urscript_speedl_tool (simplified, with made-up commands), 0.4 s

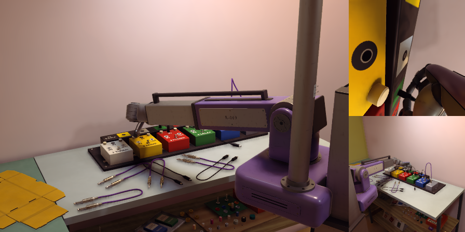R -69 720 1901, 79 47 39, -47 6 88, 0, tips 15 36 104, 19 59 103, 7 32 70, -8 29 65, -18 31 56. Base. Camera 797, -1 34 94, 100 2 0

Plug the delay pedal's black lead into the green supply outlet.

speedl(in_tool([-0.006, 0.002, -0.046, 0.00, 0.00, 0.00]), a=5)
rq_move(225)
set_thumb([0.008, -0.018, 0.000])
set_index([-0.002, 0.027, 0.007])
set_middle([0.000, 0.002, 0.022])
set_ring([0.001, 0.002, 0.026])
set_little([-0.002, 0.000, 0.019])
set_base([0.000, 0.000, 0.000])
